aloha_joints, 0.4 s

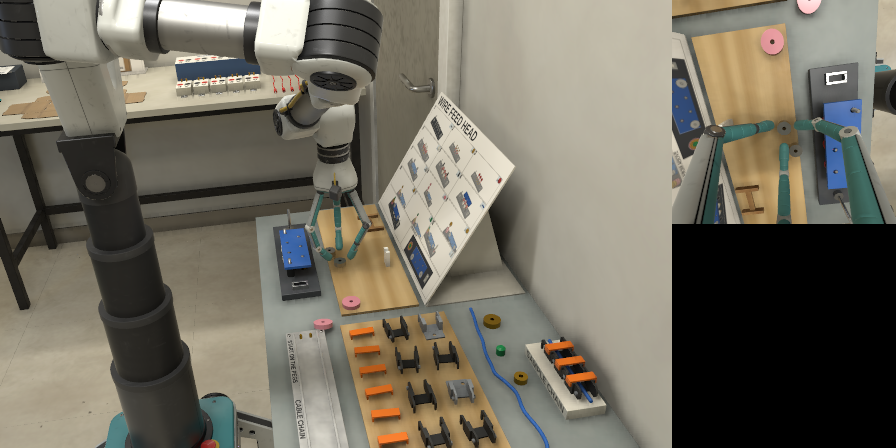R joints 86 21 -127 116 67 -59 -39, 416 -8 41, 0 -1 -100, -79 61 0, 35, tips 0 -24 200, 21 12 199, -20 12 199. Torso joints 484. Camera 279 -1098 715, 11 87 -49, 99 -15 -5
[1.507, 0.362, -2.214, 2.031, 1.172, -1.027, -0.679, 0.20, 0.000, -0.024, 0.200, 0.021, 0.012, 0.199, -0.020, 0.012, 0.199, 0.484]

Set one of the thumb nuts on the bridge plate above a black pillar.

[1.482, 0.356, -2.223, 2.009, 1.151, -1.016, -0.677, 0.20, 0.000, -0.024, 0.200, 0.020, 0.012, 0.200, -0.021, 0.012, 0.199, 0.484]
